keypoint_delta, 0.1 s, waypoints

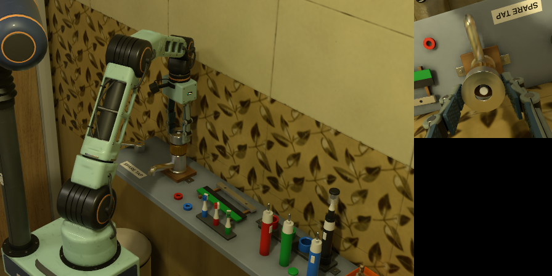R -56 1029 1805, 0 100 1, -65 -1 76, 58. Base. Camera 1181, 2 50 86, 100 -3 0

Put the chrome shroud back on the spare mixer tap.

R499512499491500510508500491 B500500500
